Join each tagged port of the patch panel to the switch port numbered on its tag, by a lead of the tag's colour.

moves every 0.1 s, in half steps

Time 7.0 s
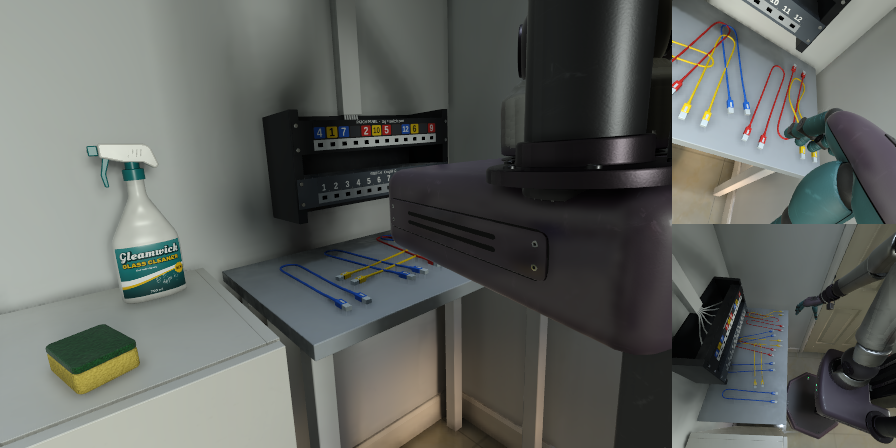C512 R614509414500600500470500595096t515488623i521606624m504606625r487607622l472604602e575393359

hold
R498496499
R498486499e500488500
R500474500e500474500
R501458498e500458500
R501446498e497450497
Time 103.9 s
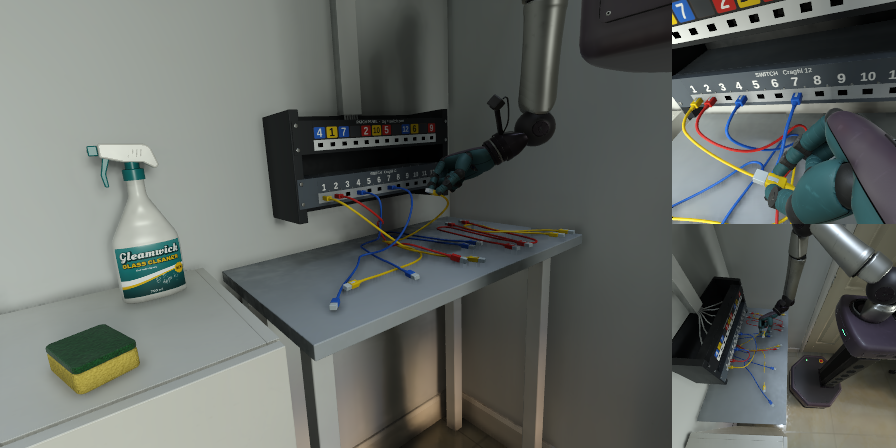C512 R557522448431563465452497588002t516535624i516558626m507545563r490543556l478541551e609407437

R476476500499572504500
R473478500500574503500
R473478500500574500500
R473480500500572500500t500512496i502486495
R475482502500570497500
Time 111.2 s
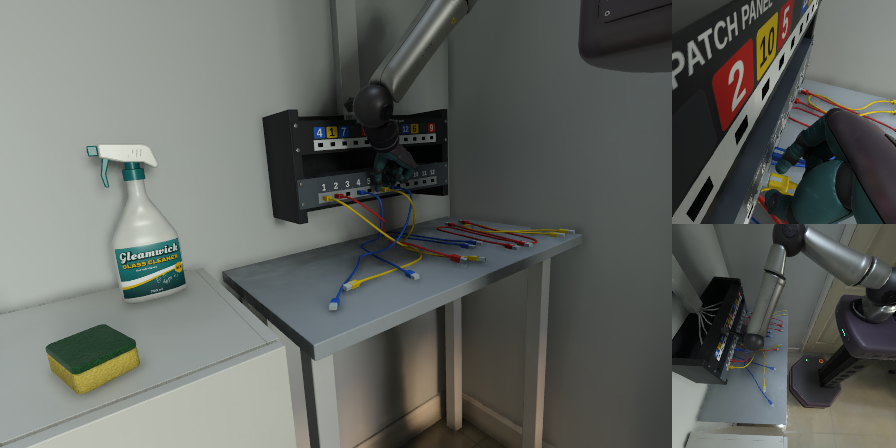C512 R531521467474586544584498554008t515530624i516563626m507545563r490542556l478541551e580413433

R509504487513506509500i499503500m500500502r500499502
R510508482518508513500m500501501r500500501l501500501
R512508481521510513500m500501501r500500501
R512510481522510514500r500500501
R512508481521510513500m500500502r500500501l500500501
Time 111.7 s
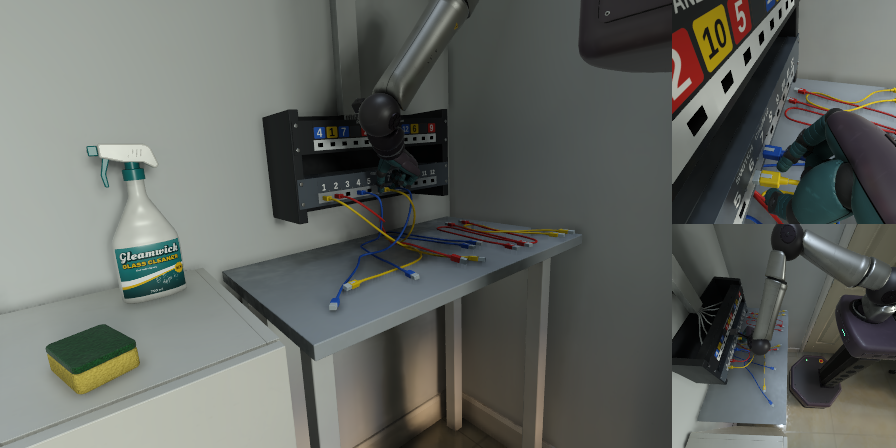C512 R532522465470578555587499549008t515531624i515565626m507544566r490541558l479540553e577415433

R510506482518508513500i500498500m500499505r500500503l500499504
R509504487513506509500r500500504
Rm499500505r500500504l501499504
Rm499500502r500500503
Ri500499500m500500502
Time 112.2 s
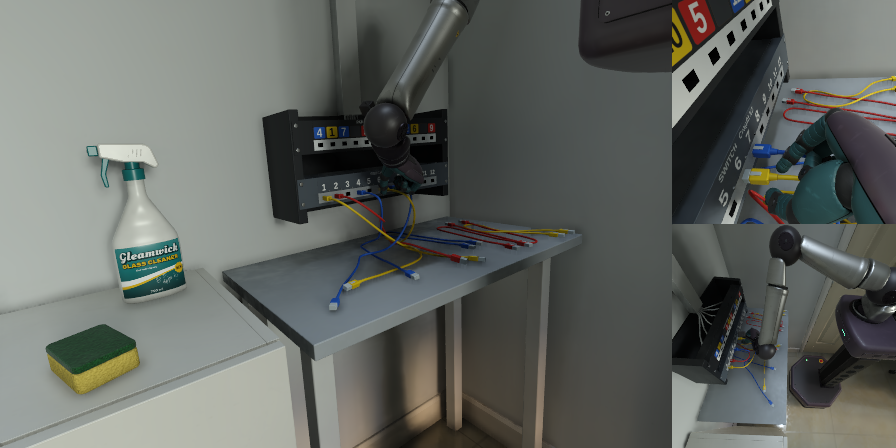C512 R533523463468571563589500545007t515532624i515564626m506543572r490541563l479539558e575418432

Rm500500502r500500502l500500502
Rt501503501i501494500m500500502r500499502
hold
Rt500504500i500494500
Rt500506500i501494500
Ri501494500
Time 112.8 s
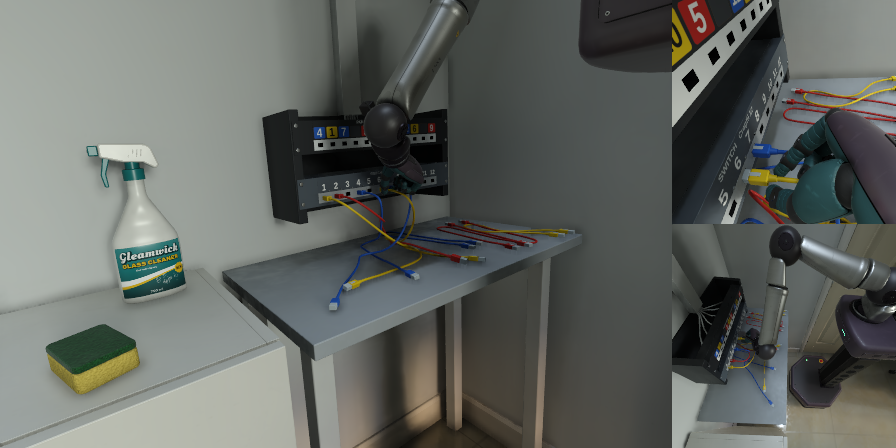C512 R533523463468571563589500545000t515536625i516557626m506543574r490540566l479539560e575418432

Rt500505500i501493499
R500500500t500505498i501493498
R496498505t501515495i502483494m500500498r500500498l500500498
R491498511t502523491i504476490m500500497r500500497l501500497
R487496515t503524490i505475489m500500497
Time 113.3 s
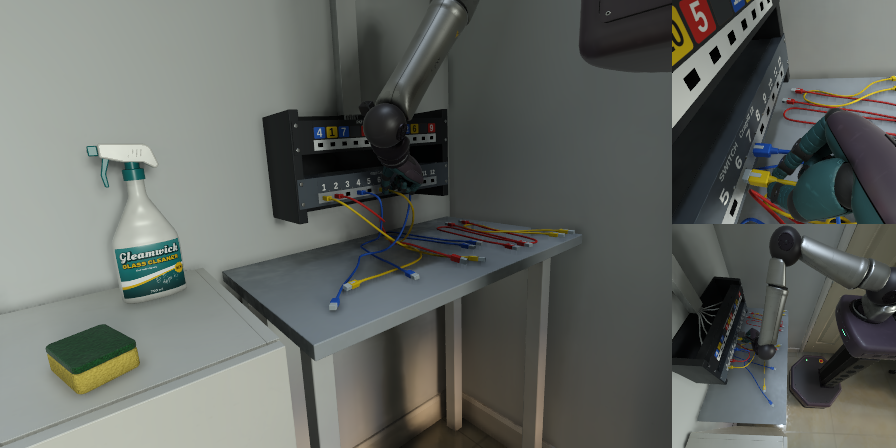C512 R533523463468571563589500545000t515538625i516554626m506543572r490540564l479539558e575418432

R481494521t503526489i505473487m500500497r500500497l501501497
R479494524t504528487i506470485m500500497r500500497
R478494526t505528487i507469484m500500497l501500498
R478494526502500501500i506468484m500500497r500500497l500500498
R476494527m500500497l500500498
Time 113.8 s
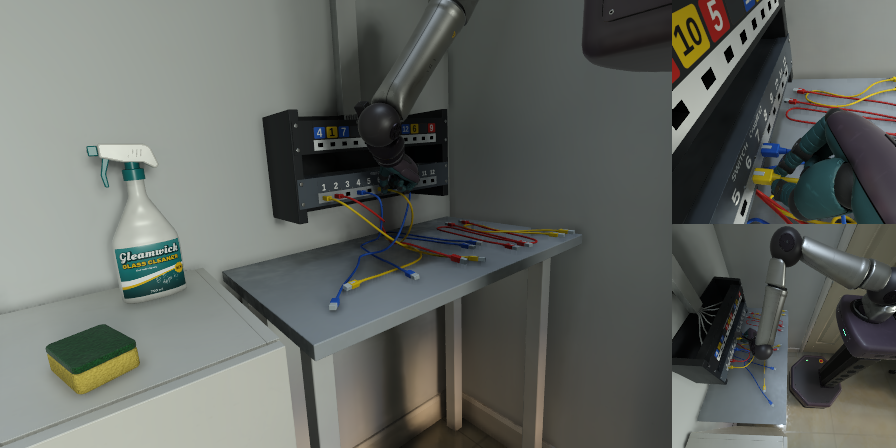C512 R531522464470572562589499545000t512542623i516556627m506543568r490540560l479540555e574418432

R476494527
R480494525t506524488i507467484m500500498r500500498l500500498
R487496518t505516493i505475489m500500501r500501500l501500500
R495496509t504500499i502493496m500500505r500500504l500500503e507502504
R504498501t503489501i500505498l500499504
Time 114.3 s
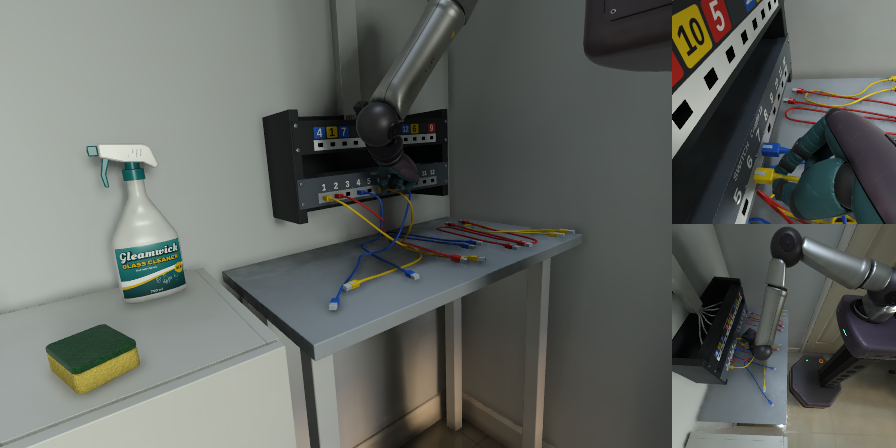C512 R531522464470572562590499544000t512543623i516558627m506543567r491540559l479540554e574418432

R511500494t503487502i499506499m500500503r500500507
R512498492t503486502i500506499m500500502r499501504l500500502
Rt501493501i499504500m500500502r500500502l500500502
Rt500499500i500501500m500500502r500500501
Rm500500502l500500502
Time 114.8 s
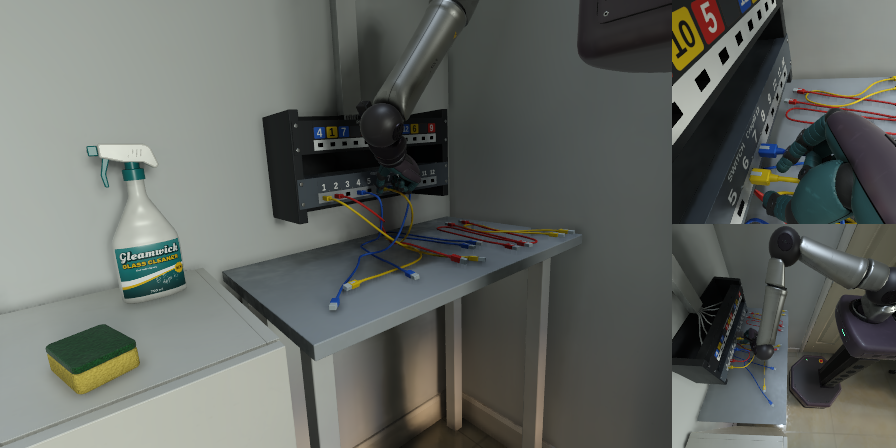C512 R532522464469571563589500545010t515529625i515564625m506543572r490540565l478539558e575418433

Rm500500502
Ri500499500
R507490492
R514472481
R527456473502490501500l501500500
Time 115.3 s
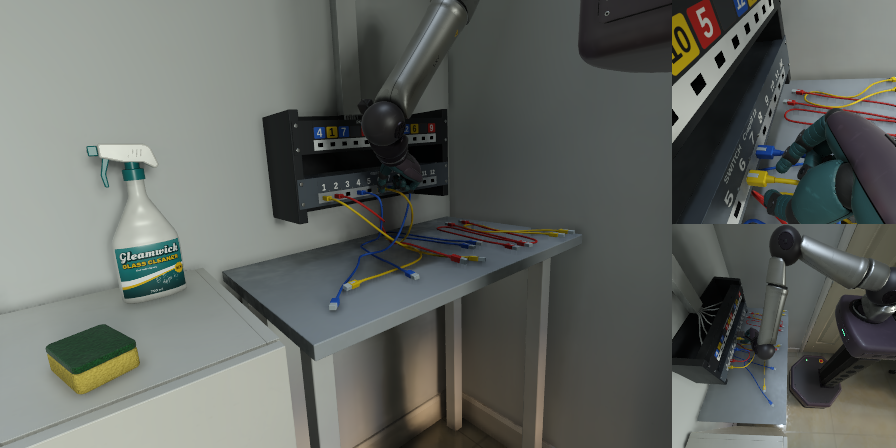C512 R533522463469571563589500545008t515530624i515563625m506543574r490540566l478539559e575417432

R541450469503474503500
R551458476505456504500
R556476488506442505500
R556492496506434505500t500498500i500502500
R554504502503426505500e583470512
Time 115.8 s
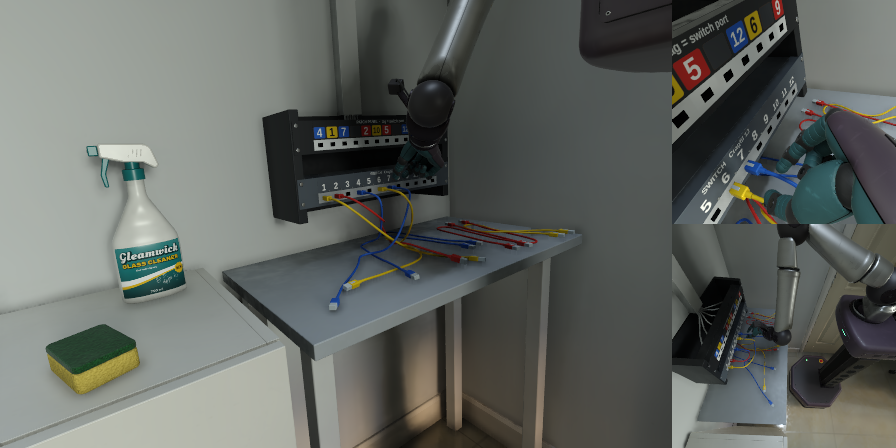C512 R541514459450568553573500569009t515530624i515564625m506543574r490540566l479539559e585405433

R553510504503422505500e596480515
R552514508503418505500
R552518508502416504500
R550520510502414504500
R550522512500412503500
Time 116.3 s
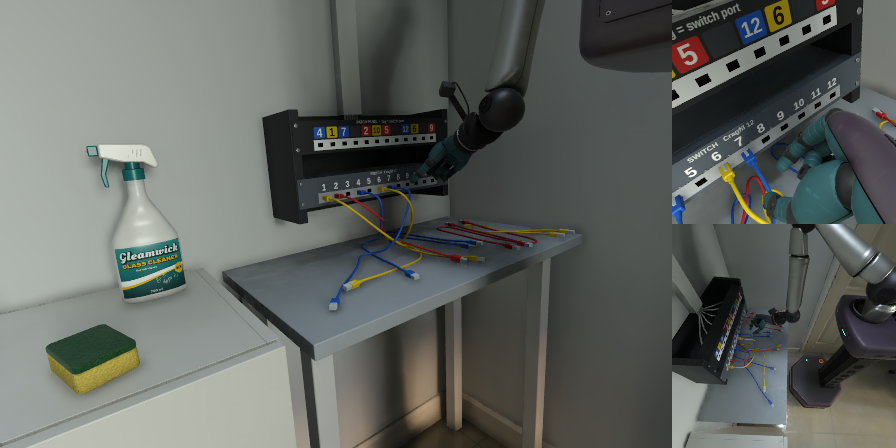C512 R549517460426565519525500597011t515528624i516565625m506543574r490540566l479539559e605402436

R549524514499412502500e608510502
R548528515500414500500e567516503
R546530517500414497500e530522505
R544532517501412496500e499530510
R542532516502410494500
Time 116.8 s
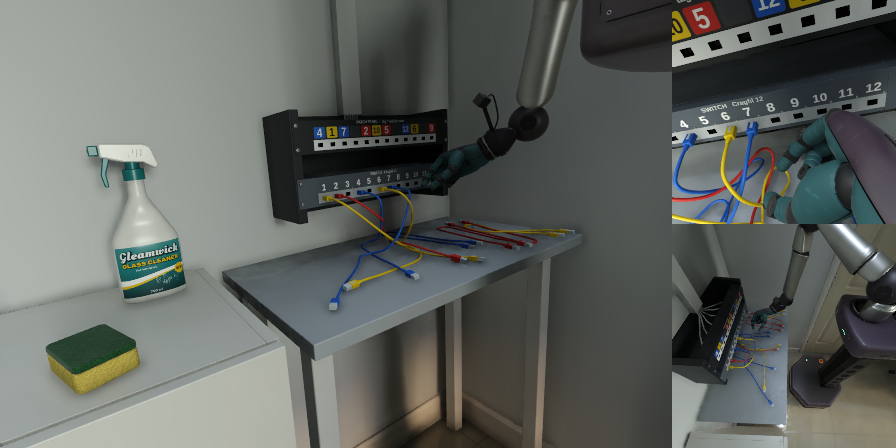C512 R557521461426564479472500596011t515528624i516565625m506543574r490540566l479539559e618405437

R539534513504410493500
R536536510504410493500
R533536508505412491500
R529536507506412490500
R526536507511414491500
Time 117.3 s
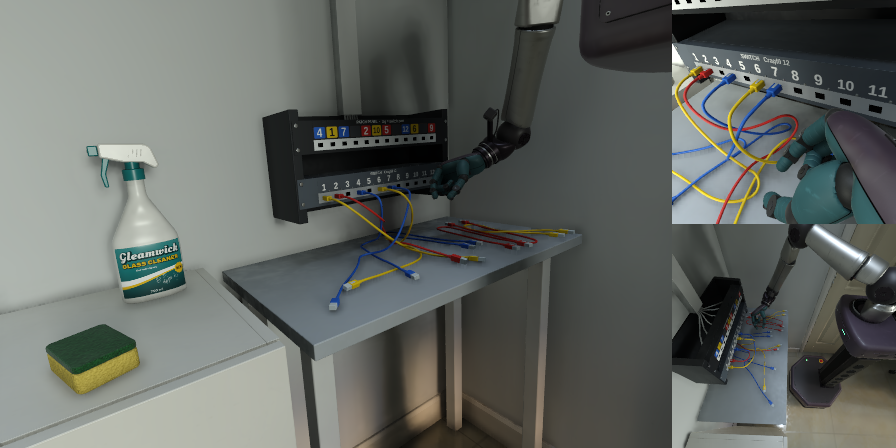C512 R565528463454568443422499563011t515528624i516565625m506543574r490540566l479539559e609418440

R522536506514418491500
R519536506518422492500
R516536503521428494500
R514536502522432496500
R513538501523436499500e470552495
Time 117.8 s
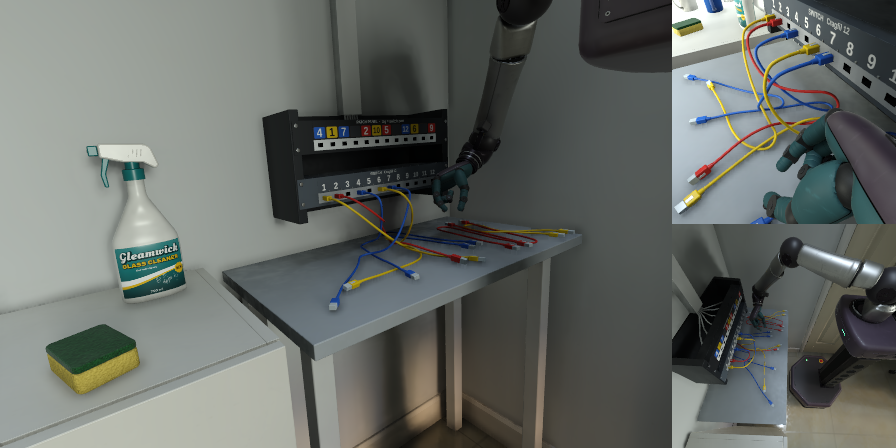C512 R571537465495577437400500508011t515528624i516565625m506543574r490540566l479539559e599432441

R513542498521442500500
R511548494517450502500
R509554489514464502500
R509554487509478502500
R506544487
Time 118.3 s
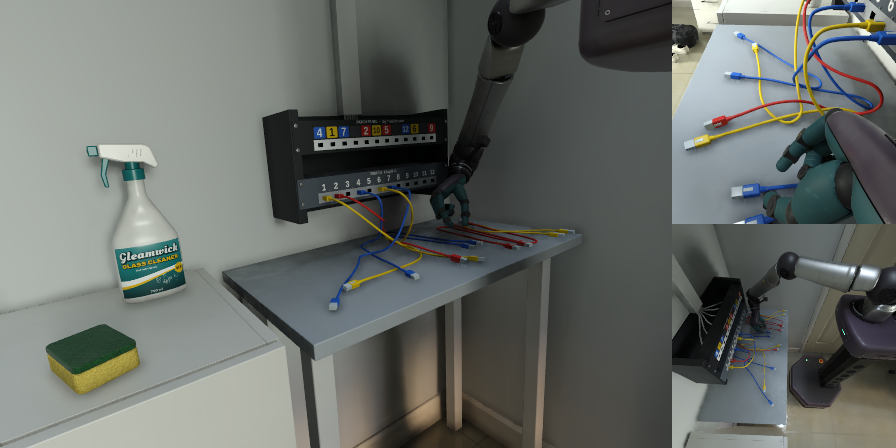C512 R574547464514584448403501476011t515528624i516565625m506543574r490540566l479539559e595442440

R504528490
hold
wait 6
R500500497
hold
hold
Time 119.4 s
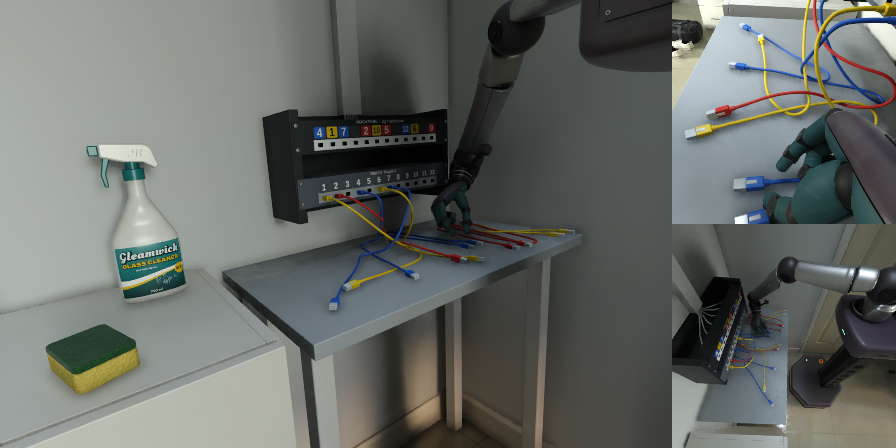C512 R574551463514585448403501474011t515528624i516565625m506543574r490540566l479539559e595445439

R503502481501492498500
R505508467503484500500
R506516460504482498500
R505524464503484500500
R504528474503490500500
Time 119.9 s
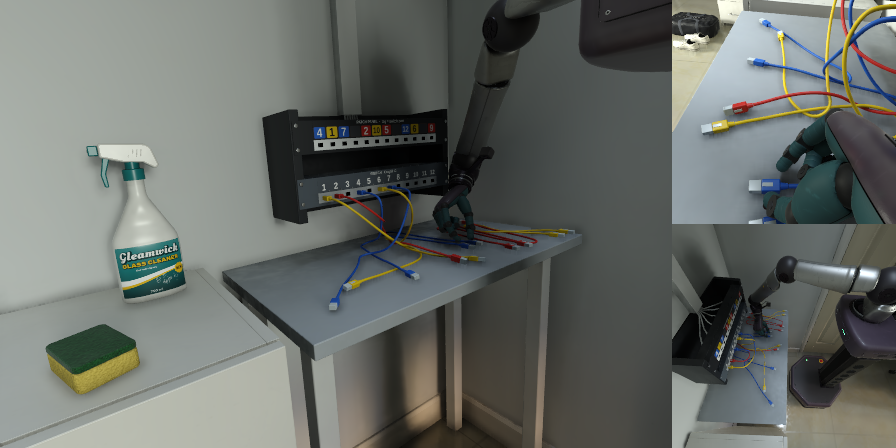C512 R575554458519585451406501466011t515528624i516565625m506543574r490540566l479539559e592444439

R503528484
R502522494
R503516497
hold
Ri499501500
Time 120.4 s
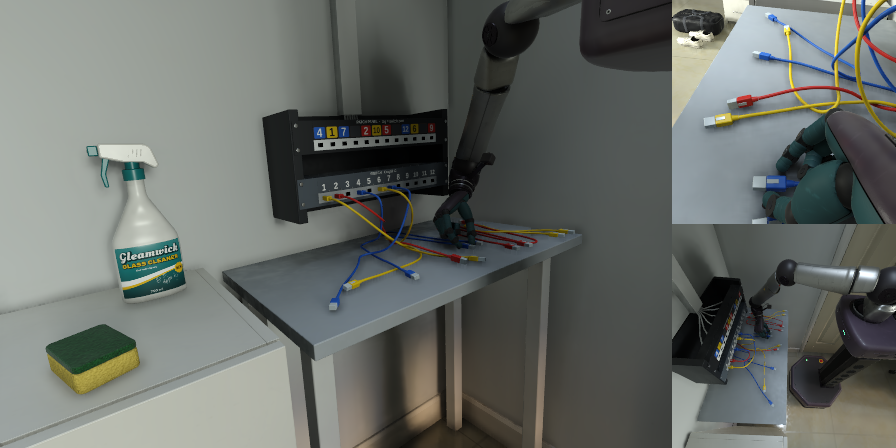C512 R575557457520586452407501464011t516528624i516565625m506543574r490540566l479539559e592447439

Rt499505500i499496500
hold
R503508497t499505500i500496500
Rt499505500i500495500
Rt499505500i500494500
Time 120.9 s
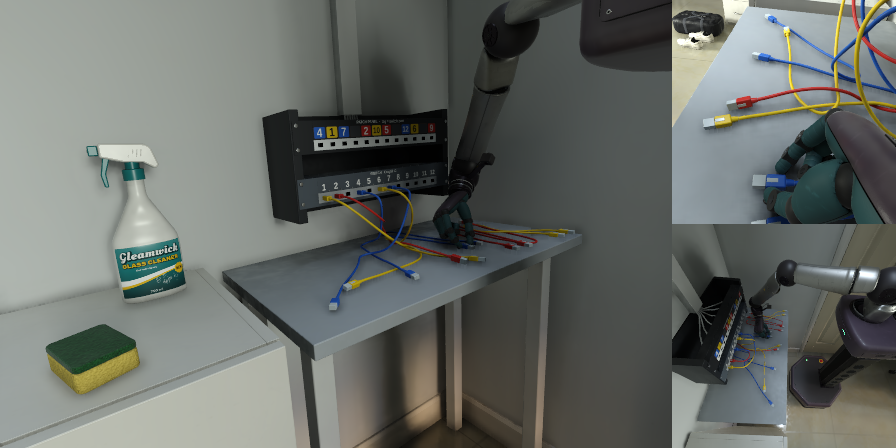C512 R575557457519586452407501464005t516533625i516563626m506543574r490540566l479539559e592447439

Rt499505500
R505510497i500492499
Rt499506498i500492498
Rt500513496i502486495m500500497r500500498l500500498
Rt501520492i503479491r500500497
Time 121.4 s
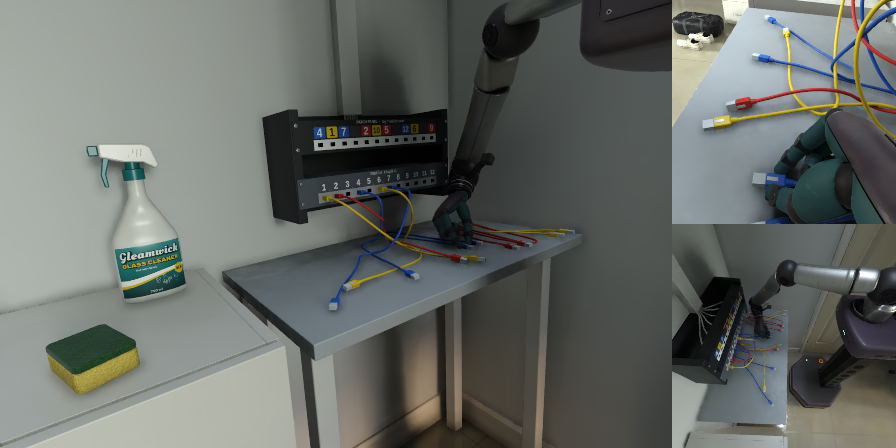C512 R575557457519586452407500464001t516536625i516560626m506544573r490540565l479539558e592447438

R507506498m500500497l501500497
R506500500t501520492i504479492m500500497r500500497
R506492500m500500497r500500497l501500498
R504484501m500500497l500500498
R500476503t501516494i501481493m500500497r500500497l500500498
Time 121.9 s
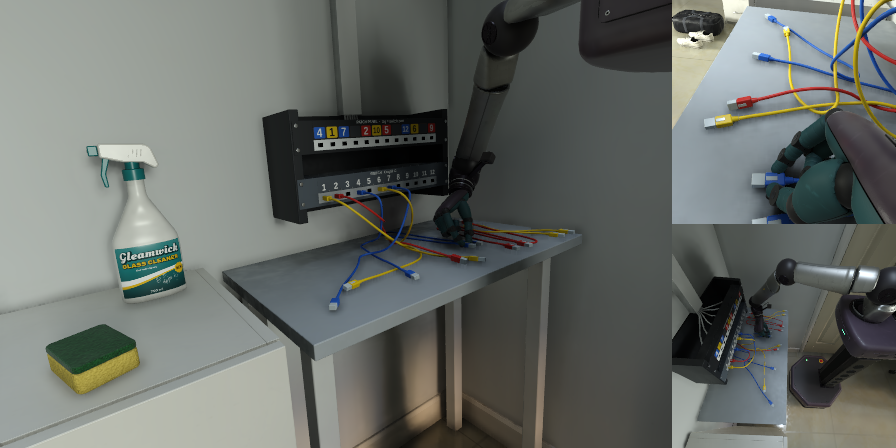C512 R576556457519586452407501465000t515537624i519559626m507544568r491540561l479539555e592446439

R499476502t501510497i499487496m500500497l500500498e505480504
R499480502t501509497i498489496m500500497r500500497l500501498
Rm500500497l500501498
Rt502510497r499501498
Ri502490497m500501498l500501499
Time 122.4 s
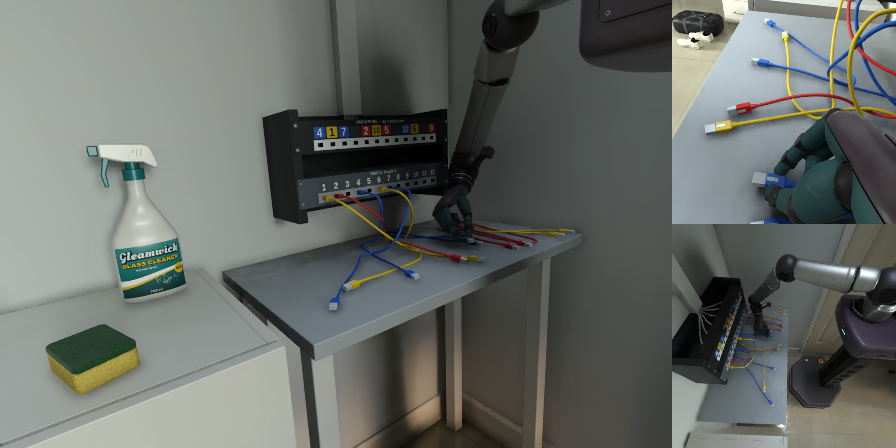C512 R575553458520586452407502465001t516535625i516559626m507544564r491540558l479540552e592443439

hold
Rt500511497r500501499l500501499
hold
R501496498
R500476500496500499500r500502499
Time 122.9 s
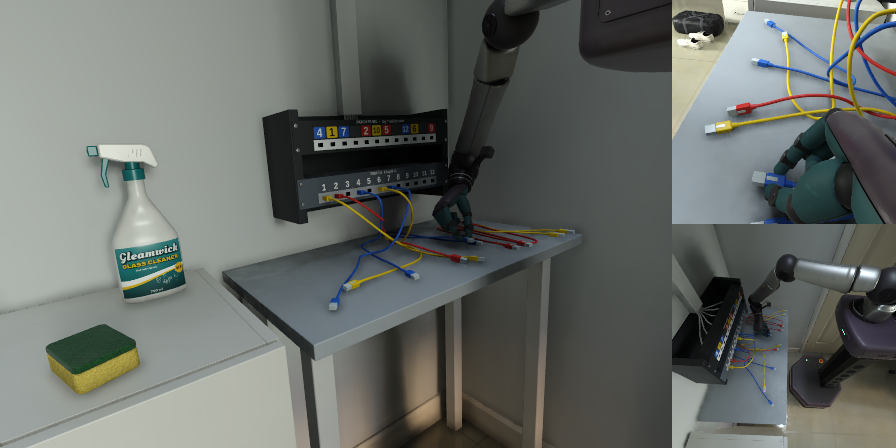C512 R575553458520586452407502465002t516535625i516559626m507545563r490541556l478542551e592442439

R500454500494502498500
R502434504490514496500
R506428508487530497500
R508436512484546497500
R511450515483556498500
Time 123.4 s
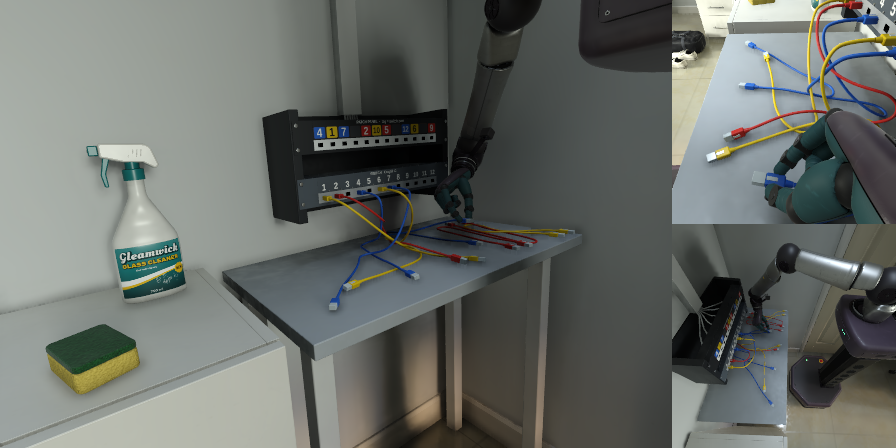C512 R576541459513581443402502480002t516535625i516559626m507545563r490543556l478542551e594434440

R511462515484562500500
R511470515486564501500e558466506
R512474513487566502500
R514474515486568504500
R514476515488568505500
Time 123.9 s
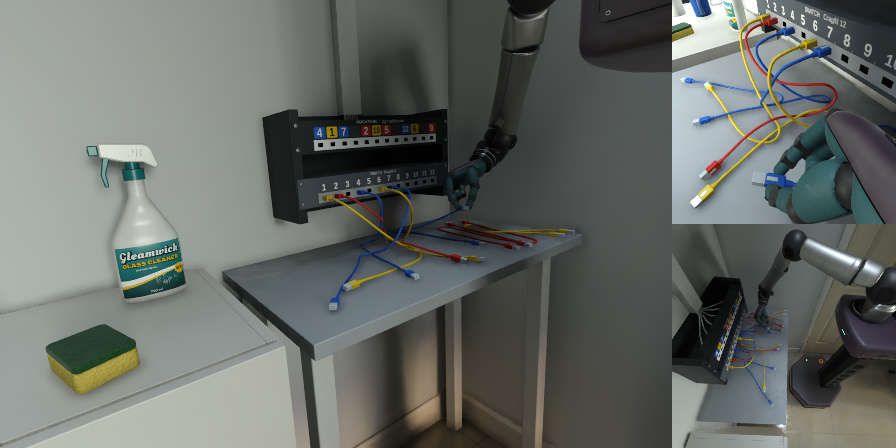C512 R577534462484575435403501525002t516535625i516559626m507545563r490543556l478542551e605427441

R512476513488570505500
R512478513489570506500
R514480512489572506500
R514480512491572508500e566458489
R512480511492572509500
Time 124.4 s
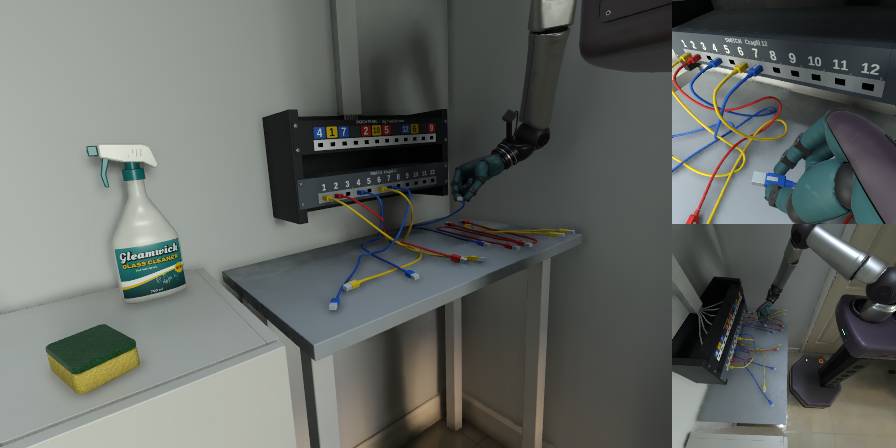C512 R578530466450568446427501568002t516535625i516559626m507545563r490543556l478542551e616419440

R511480509494570510500
R511478509495570509500
R509478508495572509500
R508478509496572507500
R508478507499572507500
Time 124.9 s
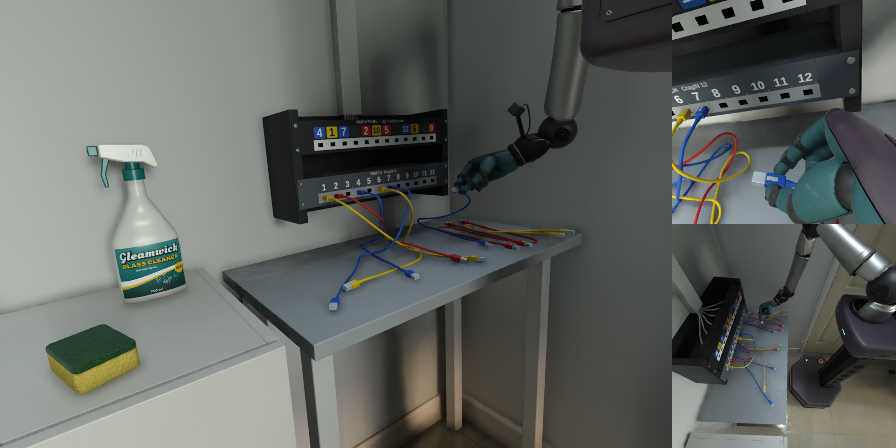C512 R578526469426563476468500595002t516535625i516559626m507545563r490543556l478542551e628411437

R505478507500572506500
R505478507499572504500
R505478507499572504500
R503478508500572503500
R503478508500572500500t501512496i501488496
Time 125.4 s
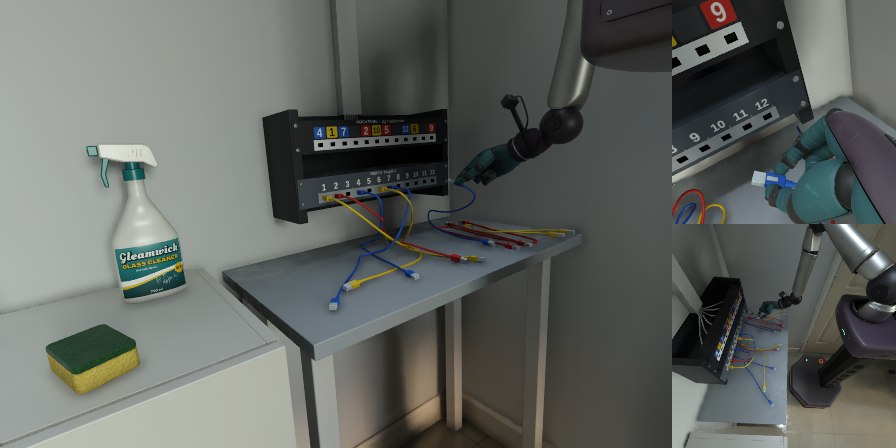C512 R579521473421560514517500598002t516535625i516559626m507545563r490543556l478542551e633407434

R501480508500572497500t502514495i502486495
R499480510498570496500t502516494i502484494
R498482511498568496500t502518494i503482493
R498482511497566495500t501520493i503480492
R497482513497562495500t501521492i504478491
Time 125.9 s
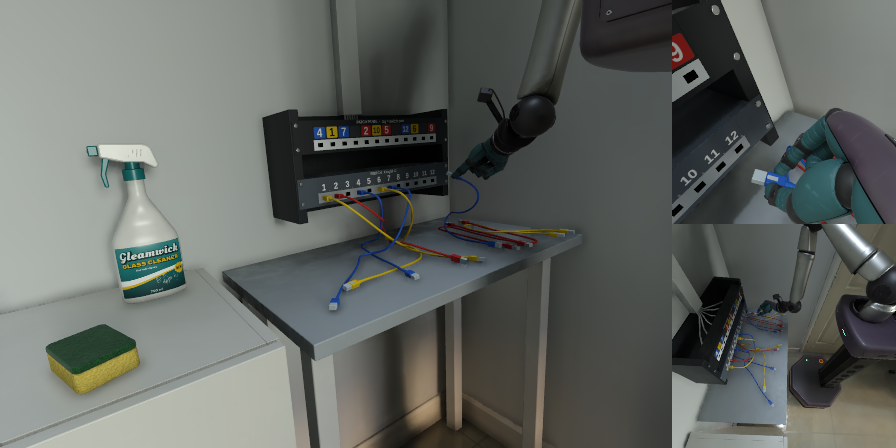C512 R579518477438562547560500580001t517536624i516559626m507545563r490543556l478542551e623405436

R494484513495558493500
R492486515494552492500
R491488516492548491500
R490492518489544491500t501519493i503481493
R489496522485540490500t501517494i503483494
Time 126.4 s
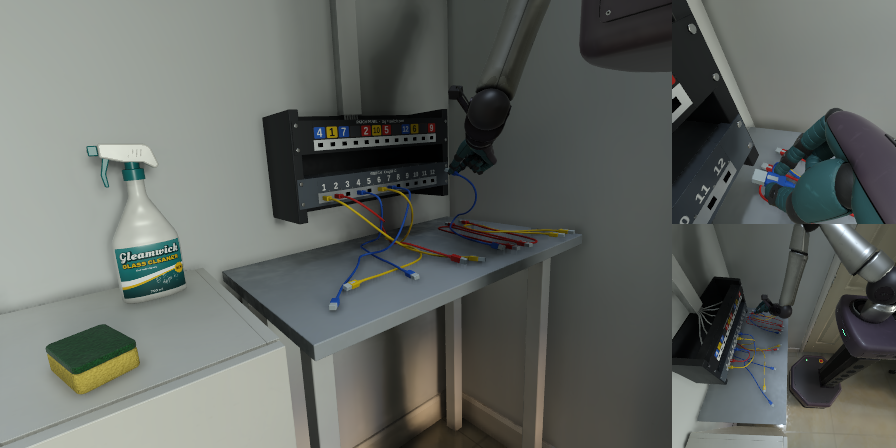C512 R578515481461568562584499555001t517536624i516559626m507545563r490543556l478542551e612403436

R484504524481532488500t500515495i503485495
R482510527478522489500t500510497i502489497
R481514528477514487500i501489496
R479516530475506489500
R481518528477502490500
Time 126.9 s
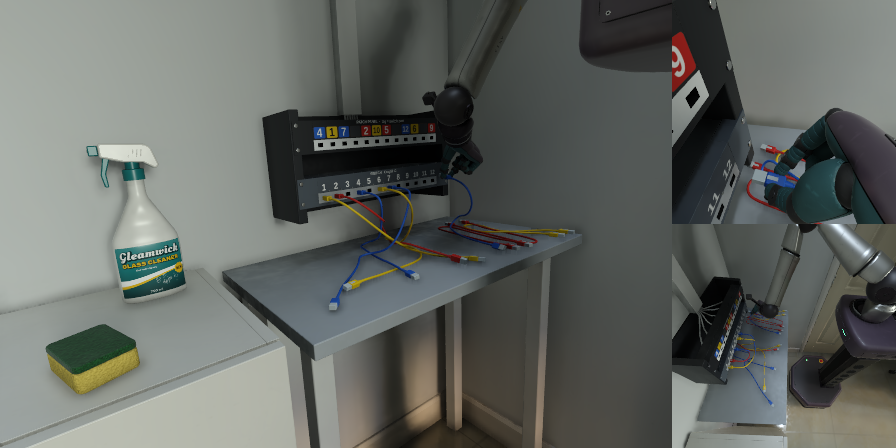C512 R575518487475580555590498544001t517536625i516559626m507545563r490543556l478542551e605403436

R485516526480500490500
R490512518485500492500
hold
hold
hold
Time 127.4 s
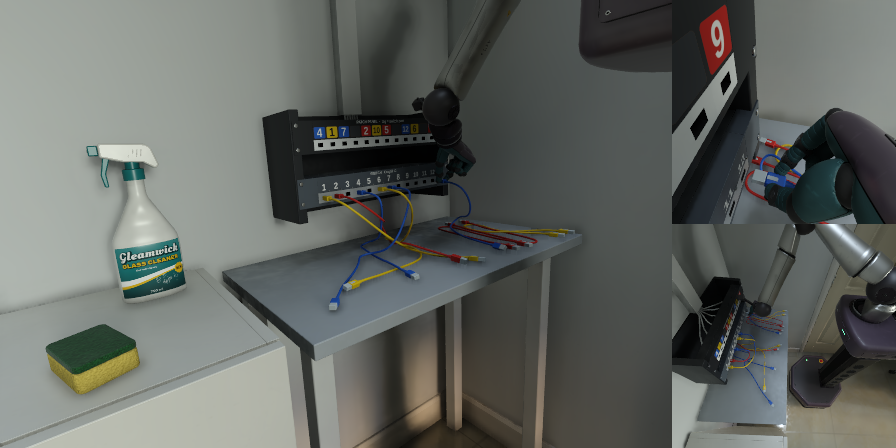C512 R573521489478585548590498544001t517535625i516559626m507545563r490543556l478542551e603404436

hold
hold
hold
hold
hold
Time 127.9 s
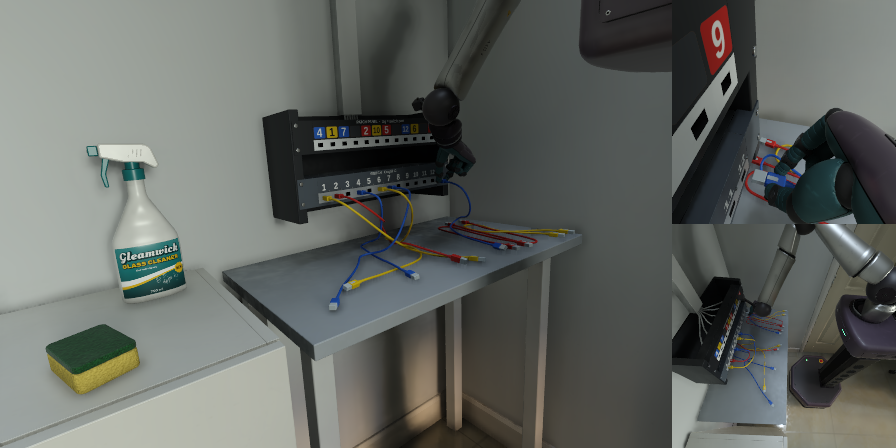C512 R573521489478585548590498544001t517535625i516559626m507545563r490543556l478542551e603404436

Rt499511497
hold
hold
hold
hold
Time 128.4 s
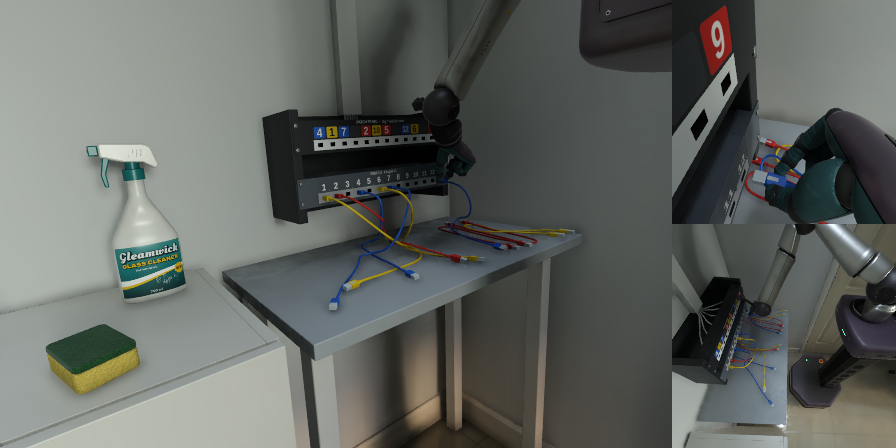C512 R573521489478585548590498544001t516535625i516559626m507545563r490543556l478542551e603404436

hold
hold
hold
hold
hold
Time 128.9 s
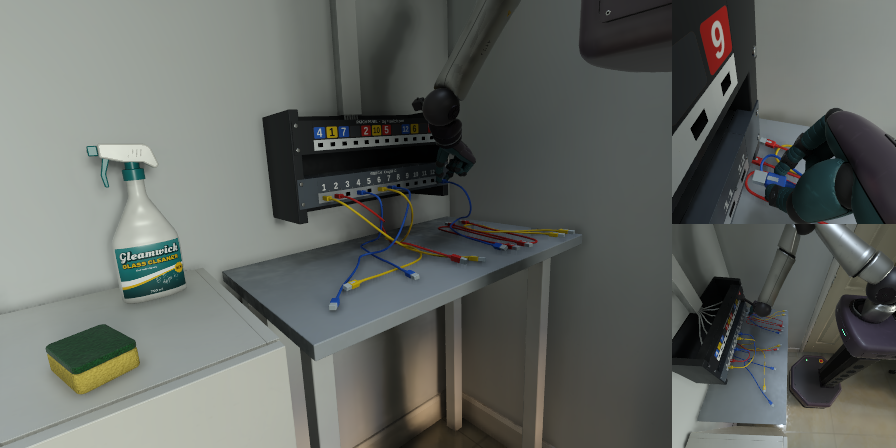C512 R573521489478585548590498544001t516535625i516559626m507545563r490543556l478542551e603404436

hold
hold
hold
hold
R499500502498496499500
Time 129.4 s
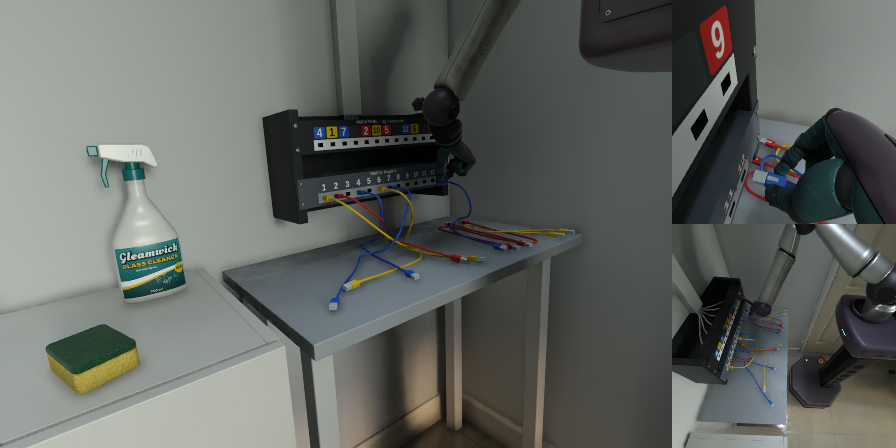C512 R573521489478585548590498544001t516535625i516559626m507545563r490543556l478542551e603404436

R498502506498494499500
R496502507
R498502506
R497500503
hold
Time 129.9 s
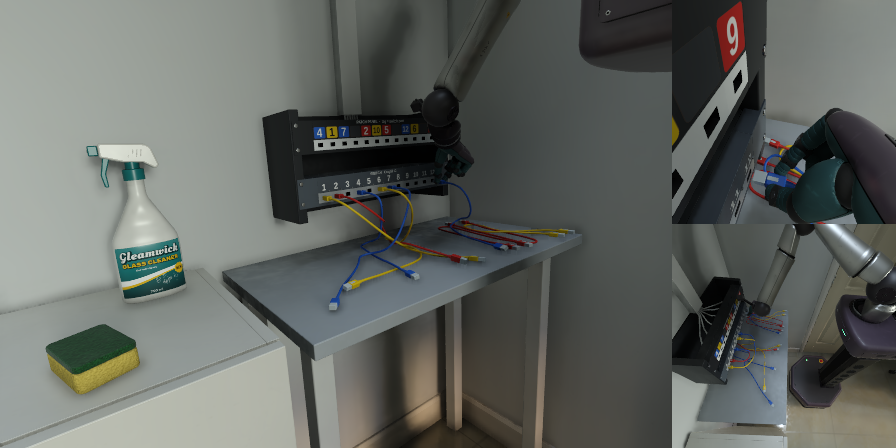C512 R572521491477585547589498546001t516535625i516559626m507545563r490543556l478542551e603404436

hold
hold
hold
hold
hold
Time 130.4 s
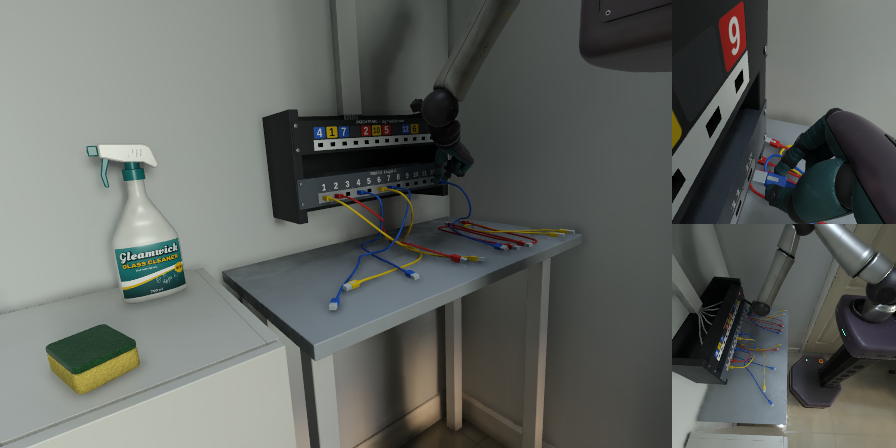C512 R572521491477585547589498546001t516535625i516559626m507545563r490543556l478542551e603404436

R500498500t500512496
R500496503
R499496504
R496496505
R496498505
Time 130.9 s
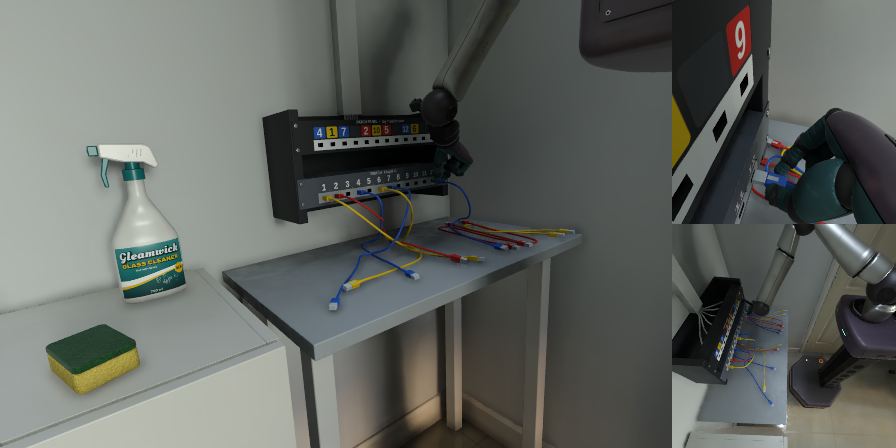C512 R572521492477585547589498546001t516536625i516559626m507545563r490543556l478542551e603404436

R496498505
hold
hold
hold
R497498503t500513496i502487496
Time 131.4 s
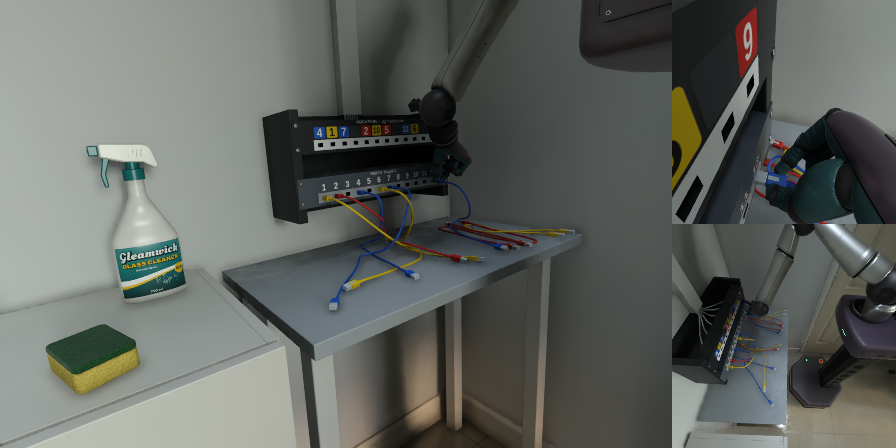C512 R571521492477585547589498546001t516536625i516560626m507545563r490543556l478542551e603405436

R496498507t500514495i502486495
R495498509
R494498510t501510497i502489497
Rt501503499i501496499
Rt501498500i500501500
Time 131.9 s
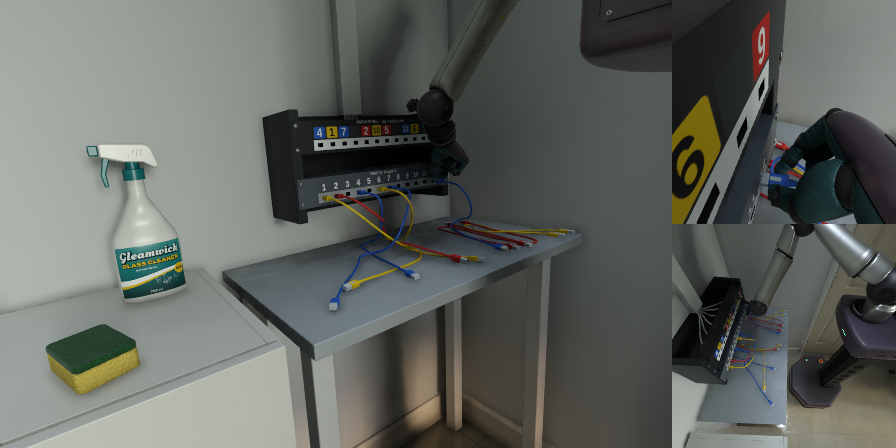C512 R571521494477585547589498546001t514536624i516561626m507545563r490543556l478542551e602405436

R500500500t502496500i500503499
R502500494t502495500i499504499
Ri499503500
R505498494502500501500i500501500m500500502r500499502l500499501
R507500492505500504500i500499500m500499505r500498504l500499503
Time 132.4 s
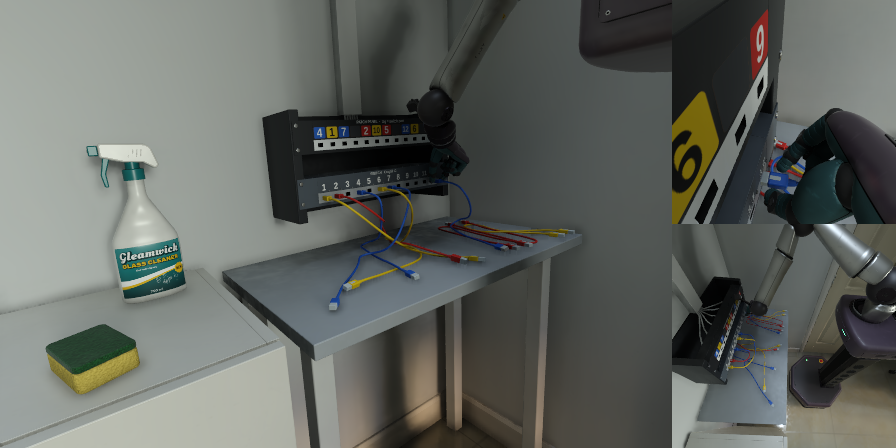C512 R571521493477585547589498546009t515531624i515565626m507545564r490542557l478541551e602405436

R508502491510500506500m500499504r500499503l500499503
R509506487515500510500m500499507r500499506l501499506
R510508482519502512500i500499500m500500504r500499505l500500504
R510508482521502513500m499501504r500500504l500500503
R509508481521502513500m499500502r500500502l500500502
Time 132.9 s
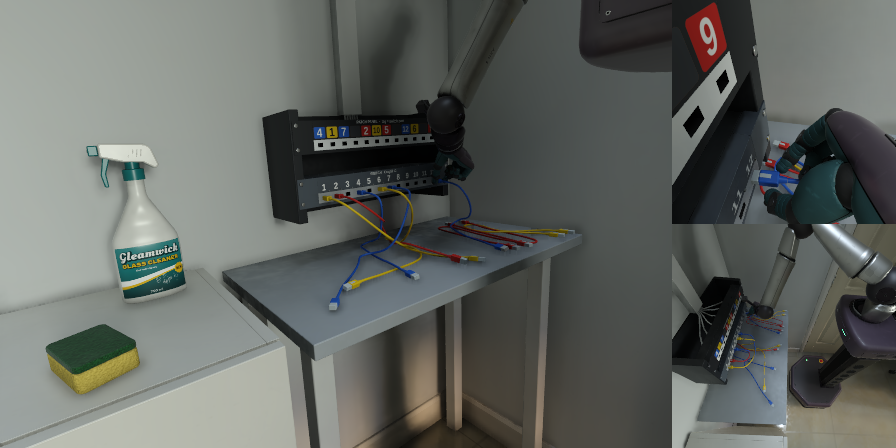C512 R572522491472578556589499545008t515531624i515563626m506544571r490541564l478540557e603407437

R509506484519502512500m500500502r500500502
R508504485516500509500m500500502
R506502490510500506500m500500502
Rr500500501l501499501
Rm500500501
